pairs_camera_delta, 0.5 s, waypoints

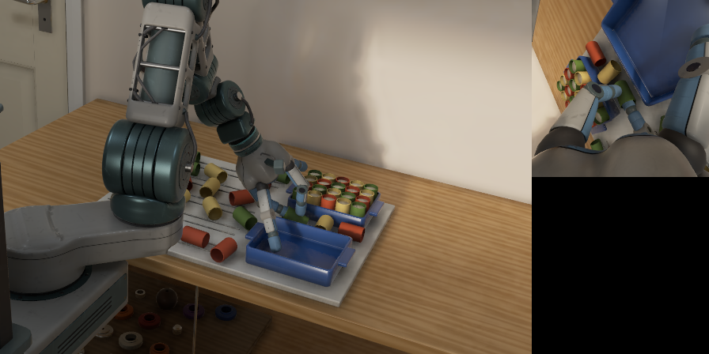R 54 63 1486, 52 74 42, -82 31 48, 3, tips 0 -10 158, 124 0 138, 0 12 158, -124 0 138. Base. Camera 764, 9 -89 -44

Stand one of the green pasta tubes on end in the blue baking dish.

position x=+2 y=-24 z=-13 rotation rx=+0.5 ry=+0.1 rz=+1.4 grip=-3 thumb thumb_x=+0 thumb_y=+4 thumb_z=-2 index index_x=-5 index_y=+0 index_z=+5 middle middle_x=+0 middle_y=-6 middle_z=-3 ring ring_x=+5 ring_y=+0 ring_z=+5 | base forward=+0 left=+0 turn_left=+0.0
